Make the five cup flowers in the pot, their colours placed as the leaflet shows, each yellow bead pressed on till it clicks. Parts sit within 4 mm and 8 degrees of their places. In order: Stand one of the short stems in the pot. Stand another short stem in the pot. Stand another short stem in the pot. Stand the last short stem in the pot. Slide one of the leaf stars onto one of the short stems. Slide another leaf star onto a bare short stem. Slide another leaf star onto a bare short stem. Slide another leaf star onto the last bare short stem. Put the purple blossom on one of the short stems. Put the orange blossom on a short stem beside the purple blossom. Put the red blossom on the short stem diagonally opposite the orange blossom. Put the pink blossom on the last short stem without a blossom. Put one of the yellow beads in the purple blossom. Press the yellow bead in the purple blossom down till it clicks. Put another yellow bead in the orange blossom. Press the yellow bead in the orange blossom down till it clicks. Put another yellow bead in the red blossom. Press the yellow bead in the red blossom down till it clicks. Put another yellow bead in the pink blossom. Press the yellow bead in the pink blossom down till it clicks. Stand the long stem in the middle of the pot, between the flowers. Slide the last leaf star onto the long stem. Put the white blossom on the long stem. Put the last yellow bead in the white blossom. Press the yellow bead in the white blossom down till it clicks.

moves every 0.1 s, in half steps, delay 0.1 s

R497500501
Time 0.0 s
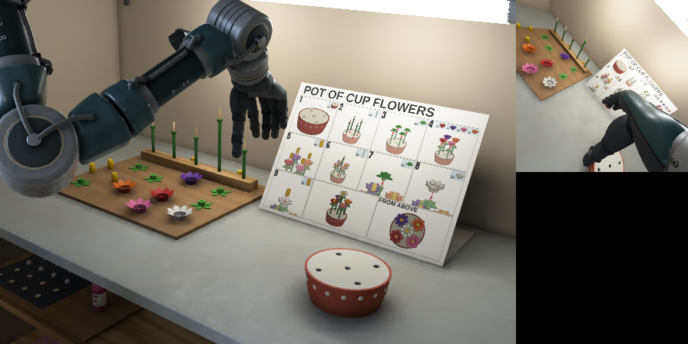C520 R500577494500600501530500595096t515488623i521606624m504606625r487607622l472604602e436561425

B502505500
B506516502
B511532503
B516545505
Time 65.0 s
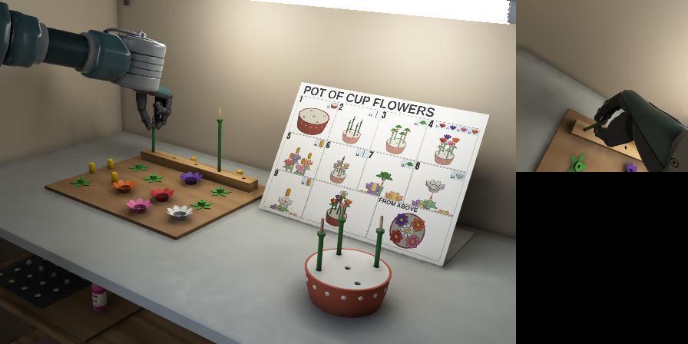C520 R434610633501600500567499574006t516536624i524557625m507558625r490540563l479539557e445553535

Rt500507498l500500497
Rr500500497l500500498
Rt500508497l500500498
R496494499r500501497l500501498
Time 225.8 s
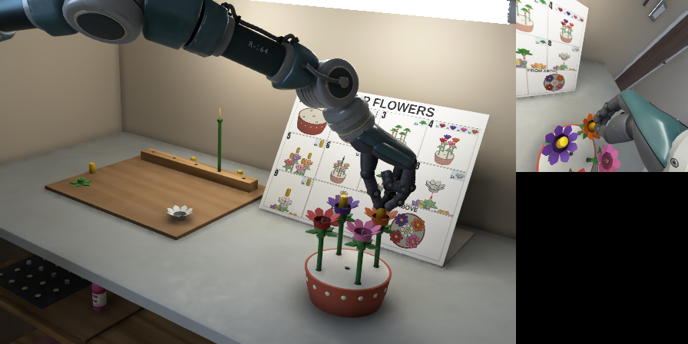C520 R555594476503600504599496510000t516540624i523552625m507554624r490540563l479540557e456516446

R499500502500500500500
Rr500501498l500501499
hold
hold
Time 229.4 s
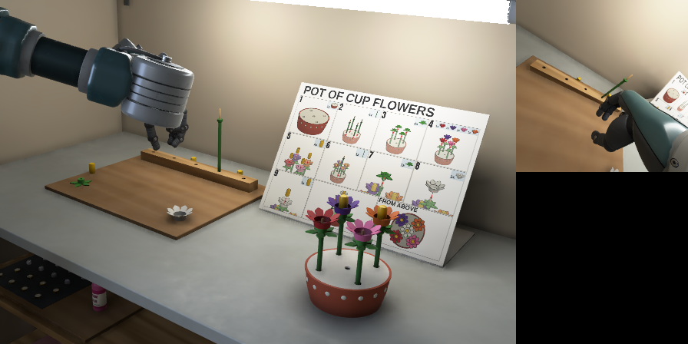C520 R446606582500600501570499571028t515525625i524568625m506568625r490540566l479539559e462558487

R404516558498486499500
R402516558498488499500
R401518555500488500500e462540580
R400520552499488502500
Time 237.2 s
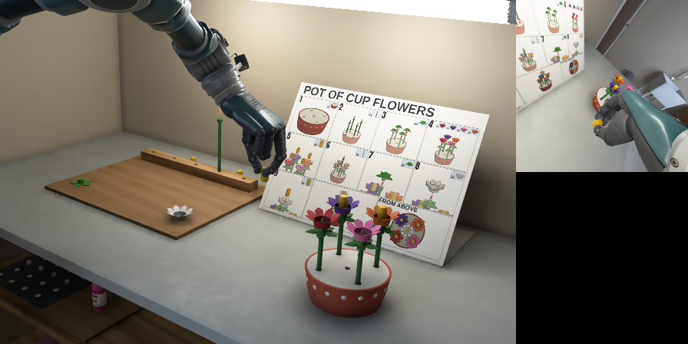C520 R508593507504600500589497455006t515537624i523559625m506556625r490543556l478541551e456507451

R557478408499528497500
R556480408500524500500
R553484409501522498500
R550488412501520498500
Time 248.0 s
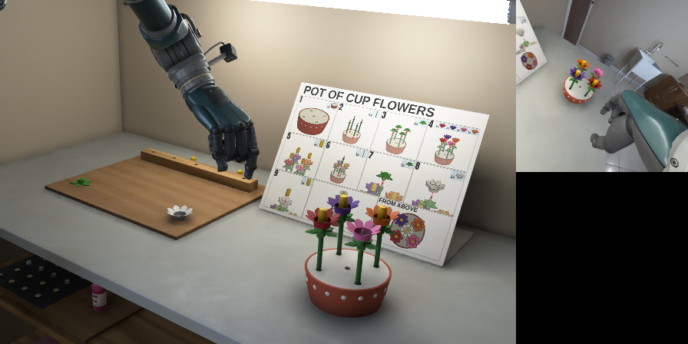C520 R490588494509600503573495432022t515523624i515575626m506543574r490540566l479539559e447495444

R417522580t500502499i500495499
R424522585504496500500t500499500i499498500
R429522589t501500500i500498500
R434522593503496499500t501506499i501492499m500500499r500500499l500500499
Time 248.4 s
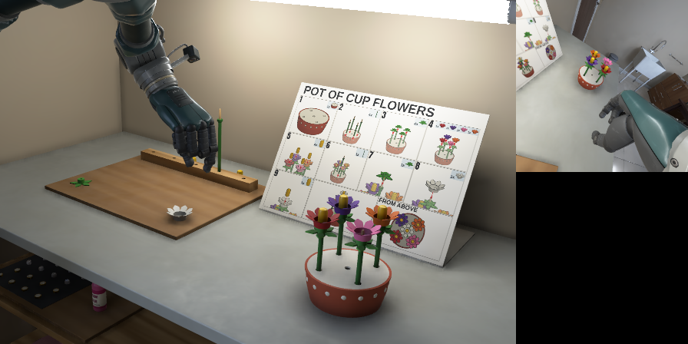C520 R474593511510599506575497434017t515525624i515569626m506543574r490540566l479539559e457509453

R441520591504496500500t500501500i500497500m500500501r500500501l501500500
R458516568t500502499i500497499m500500501
R475510540t500506499i500494499m500500499r500501499l500500499
R485504524t500500501i500501500m500501500r500501500l500500501
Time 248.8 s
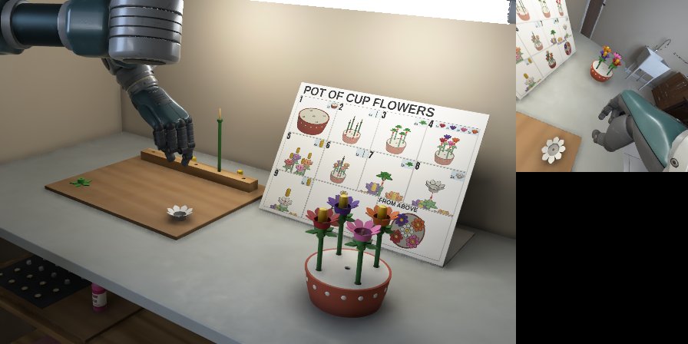C520 R465596525510599507576498435012t515527624i516565625m506543574r490540566l479539559e463527461

R486504520503500499500i499503501
R487504523i499505501m500500501r500500501l500500501
R487504523501498498500
R485506522
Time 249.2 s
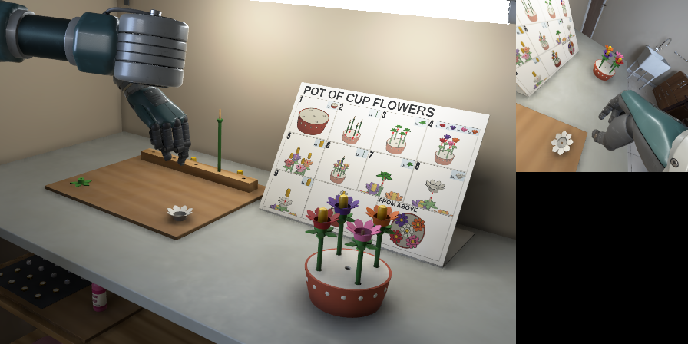C520 R463597531510599508576498435013t515527625i515566626m506544574r490541566l478539560e464538467

R485506522e504512523
R484506526502500501500e506494530
R483506534e506490541
R480508542503498499500e506500543
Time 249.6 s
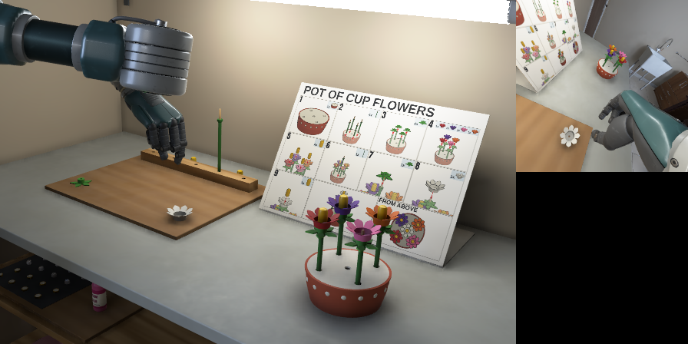C520 R460598535510599509576498435013t515527625i515566626m506544574r490541566l478539560e465540472

R481508544e504502548
R480508544503498499500e502502548
R478510560503498499500e498510563
R471516583503498499500e493516587
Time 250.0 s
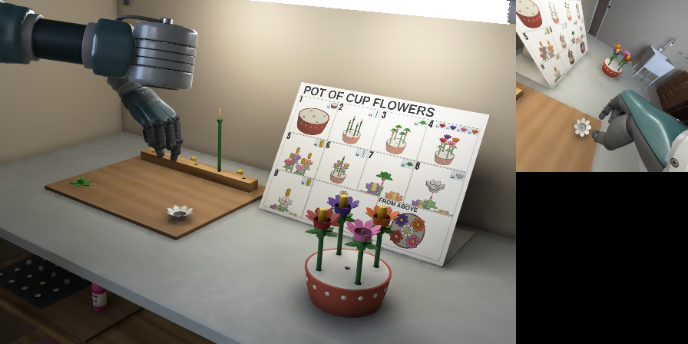C520 R456601547511599511577498437013t515527625i515566626m506544574r490541566l478539560e465541486

R472520605503496499500e486522601
R475520612505496498500e480520599
R482520611
R489518609505496498500
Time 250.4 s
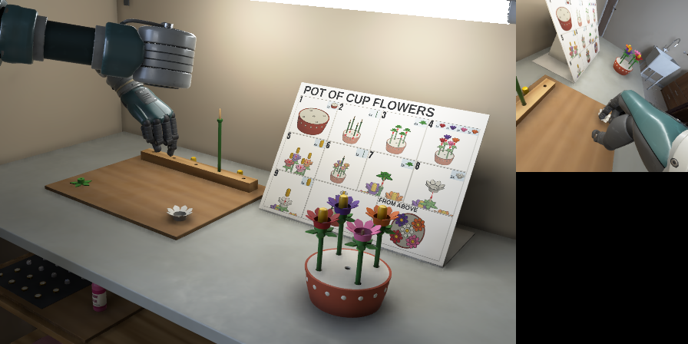C520 R452605567512599512579498438013t515527625i515566626m506544574r490541566l478539560e463545502

R498518610504496500500
R504518610504496500500
R510520610505496498500
R517520611505496498500e452506578
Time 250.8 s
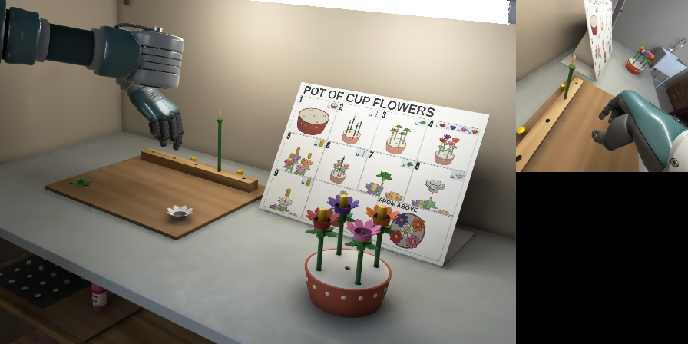C520 R453609594512598515580499440013t515527625i515566626m506544574r490541566l478539560e453549525

R522522608e444506577
R528524604505498498500e437506577
R528528591
R528528574504498500500
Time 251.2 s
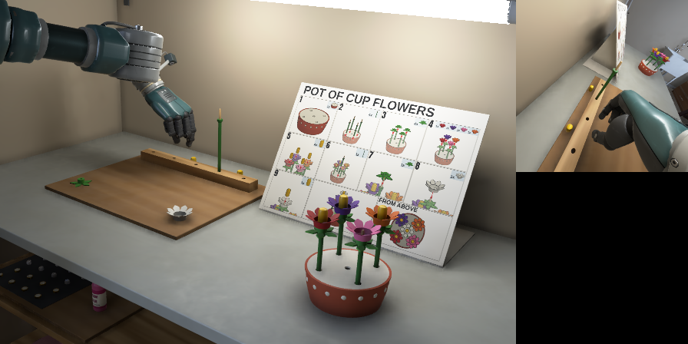C520 R458615616513598517581499441013t515527625i515566626m506544574r490541566l478539560e440551541

R521528548
R511524523503498499500
R504516508
hold
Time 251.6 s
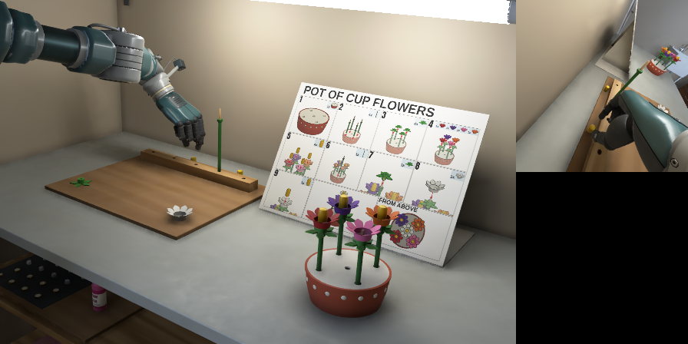C520 R461620623513598518581500442013t515527625i515566626m506544574r490541566l478539560e432553548

hold
hold
R499512497
R501524498
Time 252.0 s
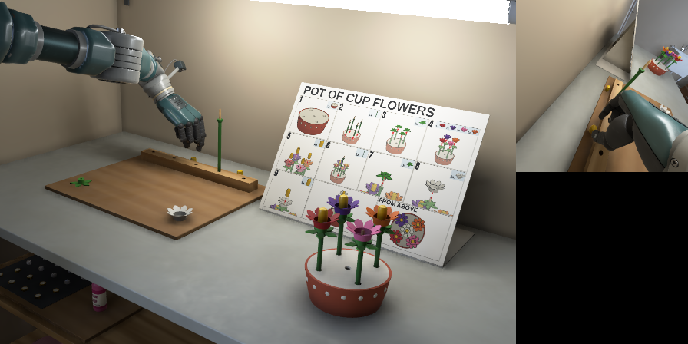C520 R462621623513597518582500442013t515527625i515566626m506544574r490541566l478539560e432554548

R499534497
R499534497
R497528497
R497516497
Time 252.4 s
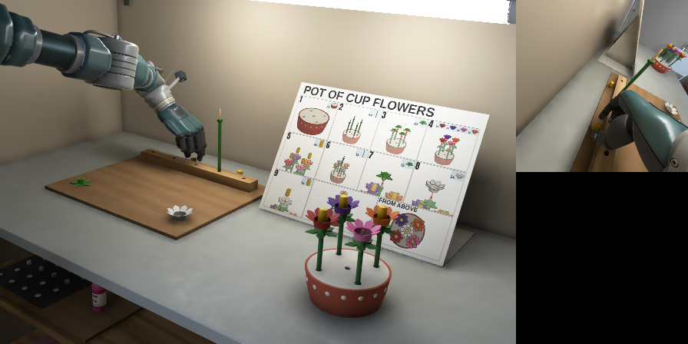C520 R462628623513597518582500442013t515527625i515566626m506544574r490541566l478539560e428557549

R497504497
R499500497
Rt500505500i500497500
Rt500507500i500495500
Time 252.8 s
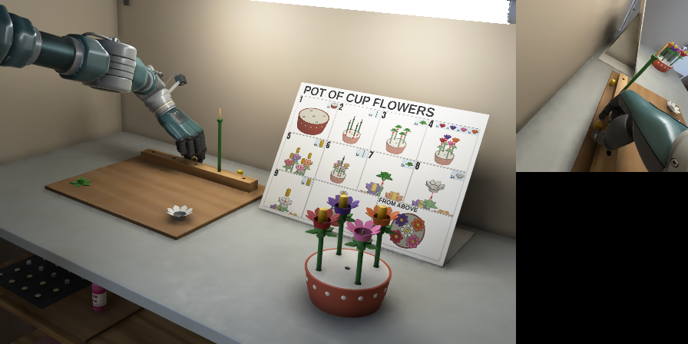C520 R462629623513597518582500442013t515527625i515566626m506544574r490541566l478539560e428558549

Rt500507500i501495500
Rt500506500i501494500
Rt500506500i501494500
Rt500503499i500497499
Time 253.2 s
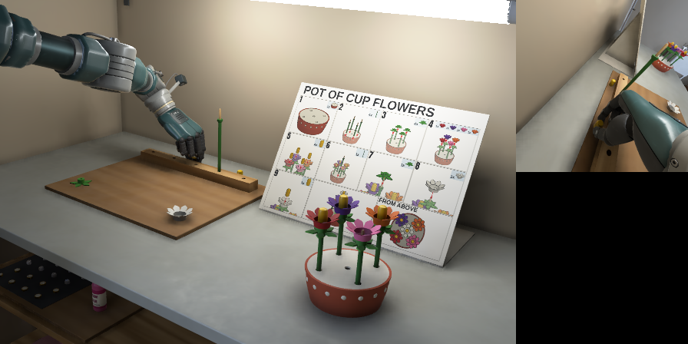C520 R462629623513597518582500442003t515534625i516561626m506543574r490541566l478539560e428558549

Rt500507497i500494497m500500498r500500498l501501498
Rm500500497r500500497
Rt501509497i501492498l501500497
Rt501509498m500500497r500500497l500500497
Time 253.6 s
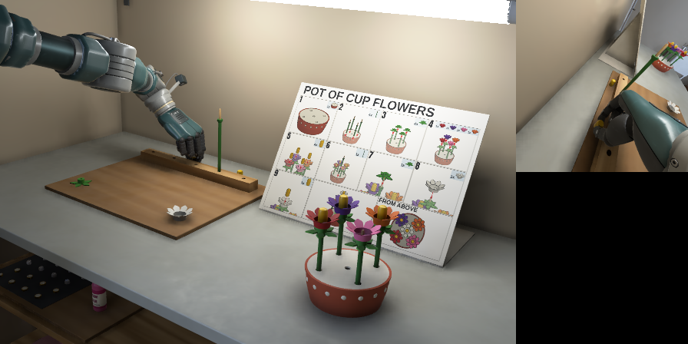C520 R462629623513597518582500442002t515535624i516560625m506544572r490541564l479540558e428558549

hold
Rm500500497r500500497l500500498
Rm500500497l500501498
hold
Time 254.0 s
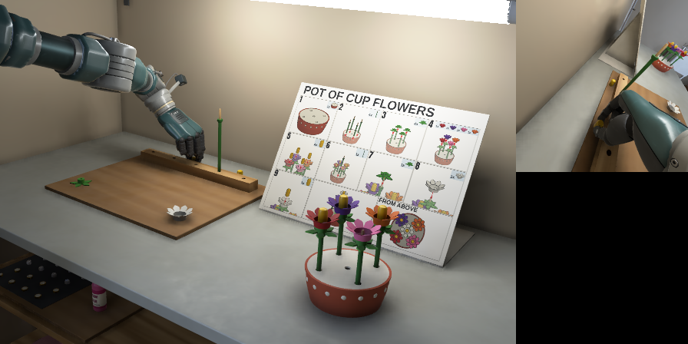C520 R462629623513597518582500442002t515535625i515560626m506544569r490540561l478540555e428558549

Rm500500497r500501498
hold
R495496496
hold
hold
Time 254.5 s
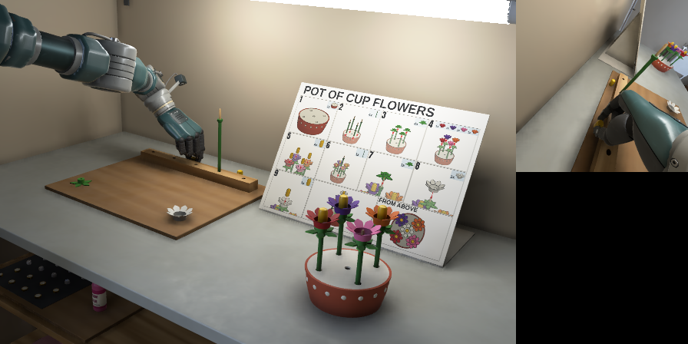C520 R462629623513597518582500442002t515535625i515560626m506544566r490541559l478541554e428558549

R499498497
hold
R497494497
R497488497
R499478497
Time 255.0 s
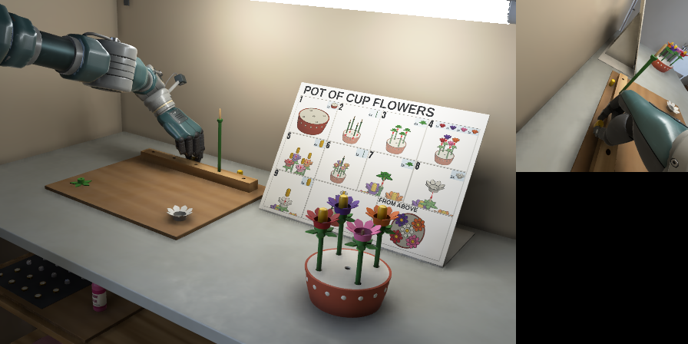C520 R462628623513597518582500442002t515535625i515560626m506544566r490541559l478541554e428558549

R499468497
R499458487
R501452464e550476467
R508452437e572472444
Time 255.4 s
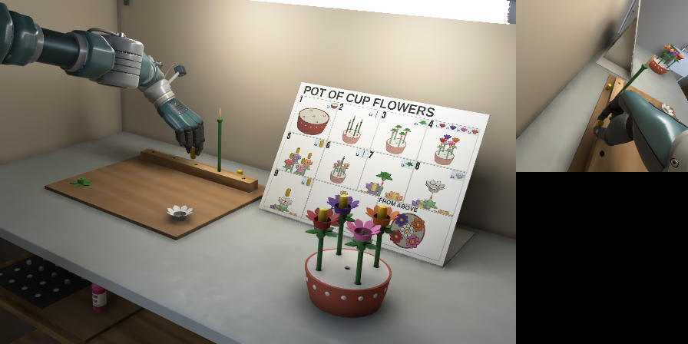C520 R462620620513597518582500442002t515535625i515560626m506544566r490541559l478541554e435554544

R516456412e582478424
R521464397498502499500e577482413
R525470392e567484410
R526474395e559482409
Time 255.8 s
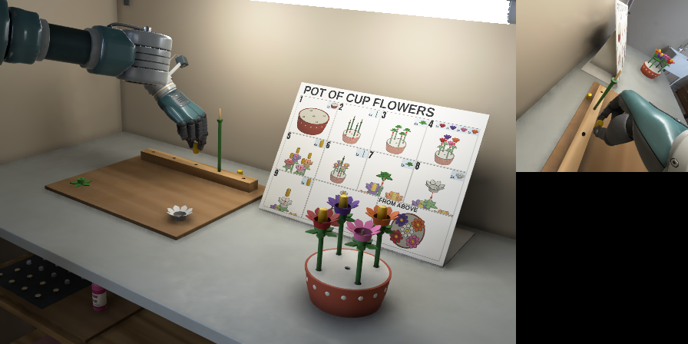C520 R467613601514597518581500442002t515535625i515560626m506544566r490541559l478541554e452549527

R529478393498500499500e552482406
R533478395e544482403
R535478394498502499500e537478405
R536478396496502499500e530476407
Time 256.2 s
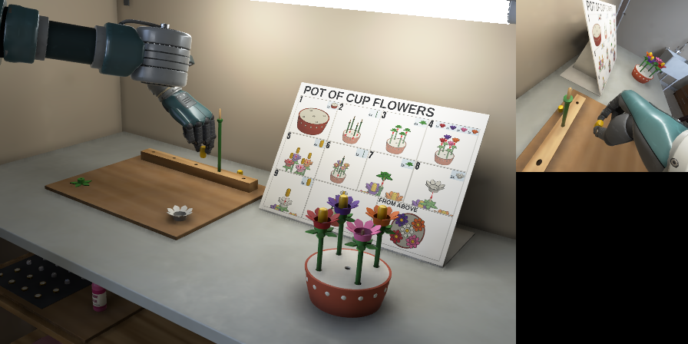C520 R474608579514597518581499441002t515535625i515560626m506544566r490541559l478541554e462545506

R538476397e523476402
R539476399498502499500e517474402
R542478398498502499500
R543478401
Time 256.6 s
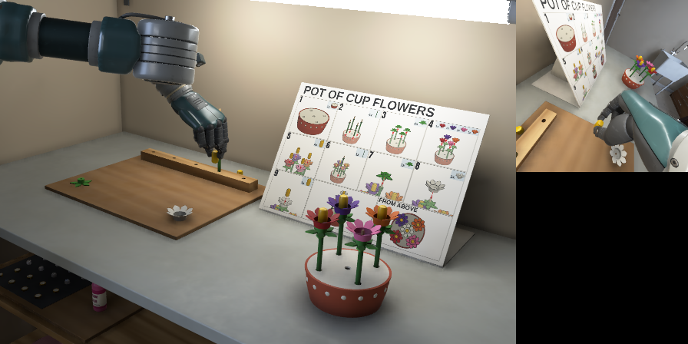C520 R483604558515598516580497441002t515535625i515560626m506544566r490541559l478541554e466539485

R546478400496502499500
R545478401
R545476401499502497500
R547476402499502497500
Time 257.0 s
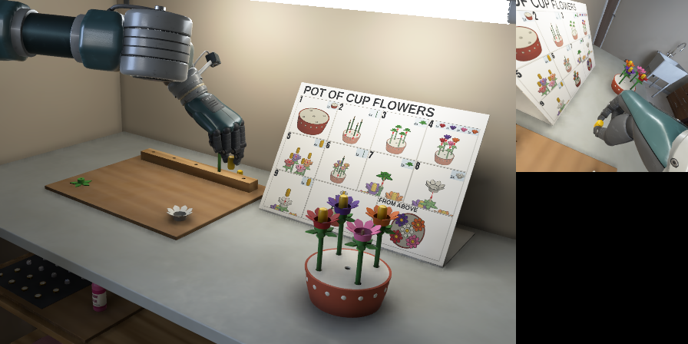C520 R493599537516598515580496440002t515535625i515560626m506544566r490541559l478541554e464533465

R549476403
R551478404
R551478404499502497500
R550476405
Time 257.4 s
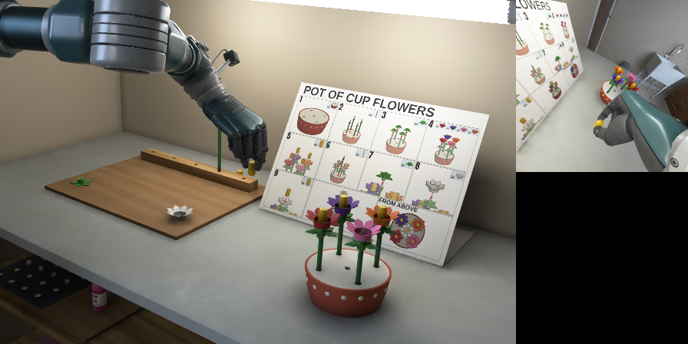C520 R504595517517598514579495439002t515535625i515560626m506544566r490541559l478541554e458527447

R552476406e463482433
R554476407498502499500
R557478408
R559478409497500497500
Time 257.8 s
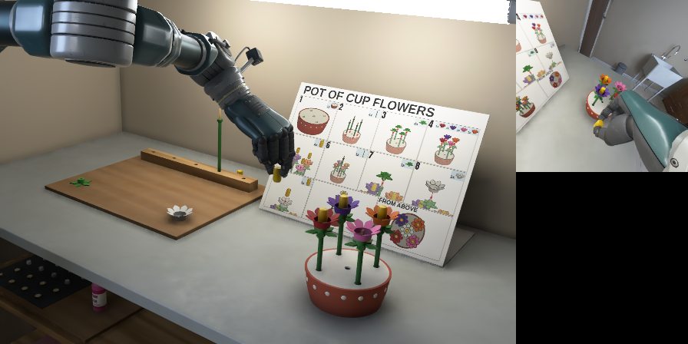C520 R516590498518598513578494438002t515535625i515560626m506544566r490541559l478541554e450523435

R560478411
R562478412499502497500
R564480413
R565486415e492506488
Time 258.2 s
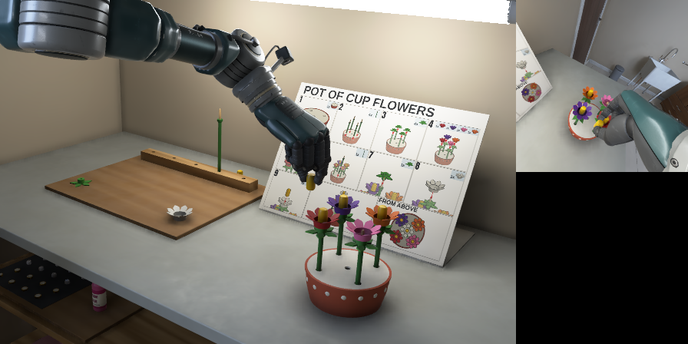C520 R529586479519598512578492438002t515535625i515560626m506544566r490541559l478541554e445520429

R568494421
R562506431
R549520448
R531528469499502497500
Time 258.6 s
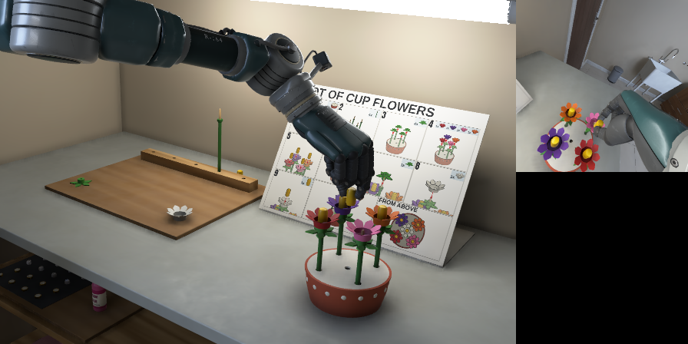C520 R542588464519598512578492438002t515535625i515560626m506544566r490541559l478541554e445522428

R513526488
R503518499498500499500
hold
R497500501
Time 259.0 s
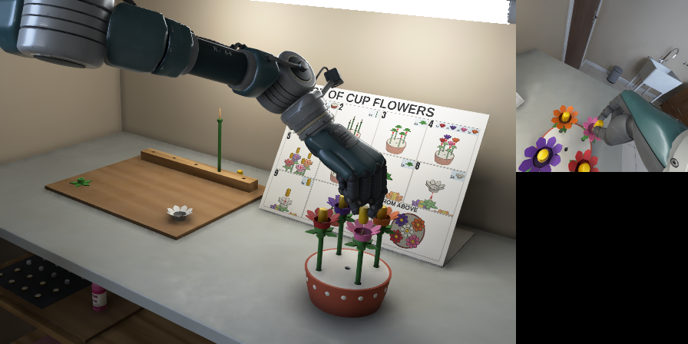C520 R545592462519598511578491438002t515535625i515560626m506544566r490541559l478541554e446522429

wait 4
R498500506
hold
hold
hold
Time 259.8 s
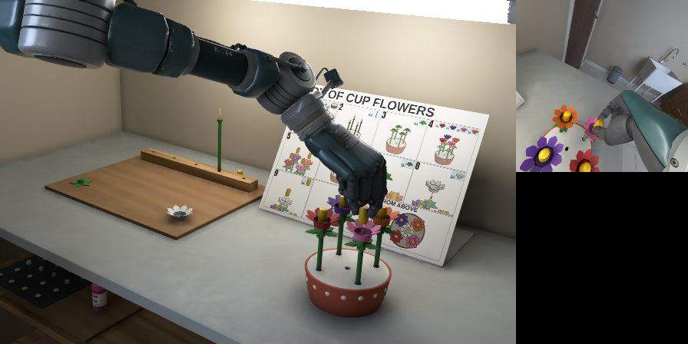C520 R545592463519598511578491438002t515535625i515560626m506544566r490541559l478541554e447523430

R497500501
R497504501
R499506502
R499508502
R497508501
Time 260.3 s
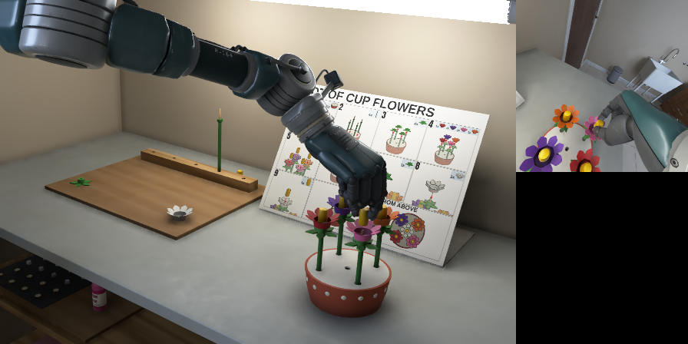C520 R545593463519598511578491438002t515535625i515560626m506544566r490541559l478541554e447523430

R498510499
R498508499
R497508501
R497508501
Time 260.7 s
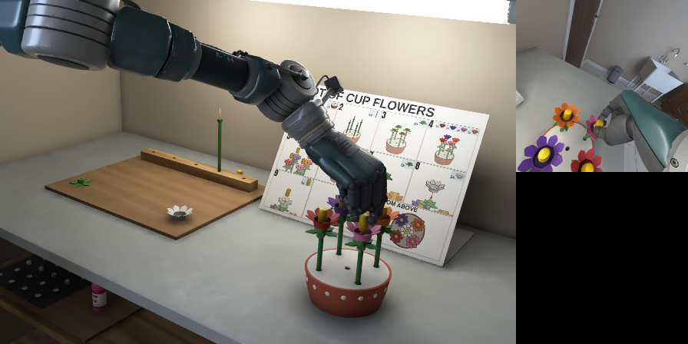C520 R545595463519598511578491438002t515535625i515560626m506544566r490541559l478541554e447523431

R497508501
R497506501t501505499i501495499
Rt500501500i500499500
Rt500499500i500501500
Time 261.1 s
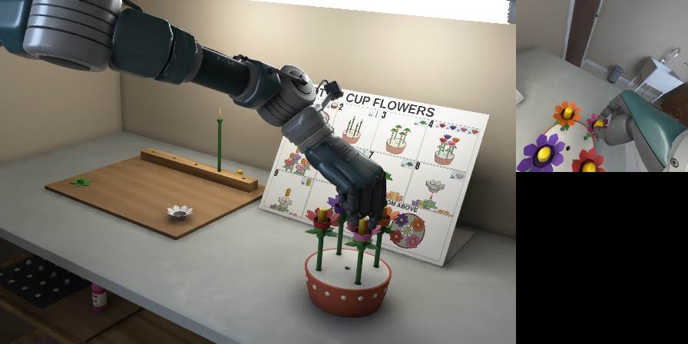C520 R545597463519598511578491438003t515535625i516560626m506544566r490541559l478541554e448523431

Rt500499500i500501500
Rt500498500i500502500
Rt500497500i499503500
Rt500494499i499505499m500500502r500500502l500500502
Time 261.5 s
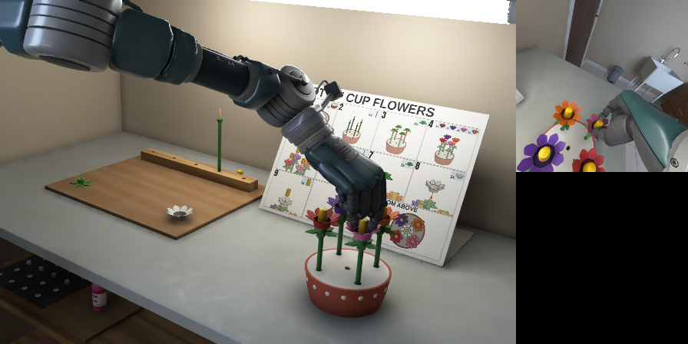C520 R545597463519598511578491438005t515533625i516562626m506544566r490541559l478541554e448523431

Rt500495499i499503499m500498504r500498503l501498503
Rm500498504r500498503l501499504
Rm500499504r500499503l501499503
hold
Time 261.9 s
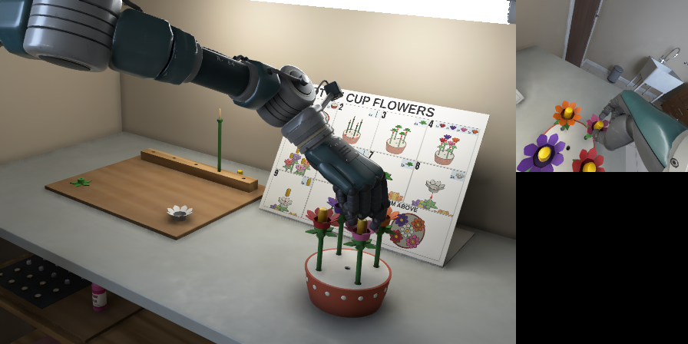C520 R545597463519598511578491438010t515529624i515565625m506542569r490540562l479539557e448523431

Rm500500502r500500502l500500502
Rm500500502r500500502
Rm500501503r500501502
Rt501503499i501496499m500502501r500501501l500500499
R497498501m500501499r500501498l500500498
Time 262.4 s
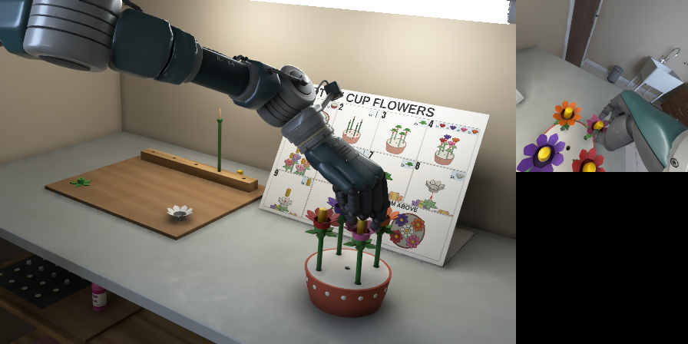C520 R545597463519598511578491438011t515529624i515565625m507543573r490540565l478539559e448523431

R497492501m500500497r500500497l501500497
R497486501t500502500m500500497r500500497
R496478500t499497501i499503501m500500502r500500502l500500502
R496482500t500500501i499500500m500500502r500500502l500500501
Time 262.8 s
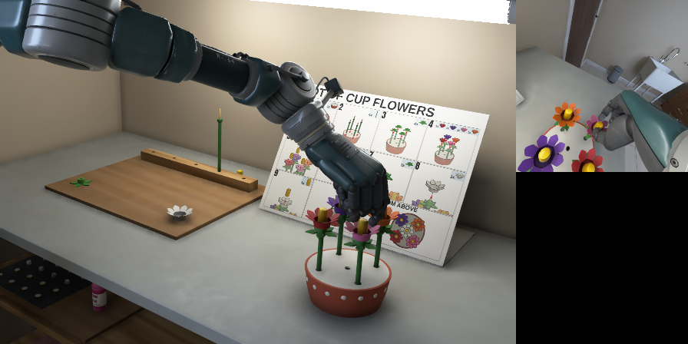C520 R545594463519598511578491438007t515531623i516562624m507543571r490540563l479539557e447523431

Rt499497501i499503501l500500502
Rm499501502r500500502l500500501
Rt500498500
R497496501t500505500i500496500r500500501
R496490499t500505500
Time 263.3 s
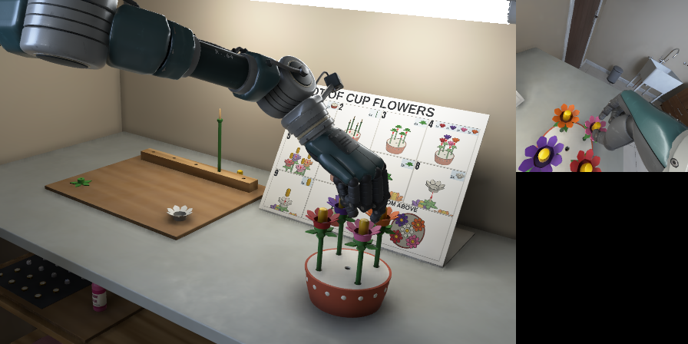C520 R545593463519598511578491438011t515528624i515565625m506544574r490540566l478539559e447523430

R497488497i501495500
R498494499t500504500i501495500
R497502501t500504500i501495500
R497508501t500504500i500495500
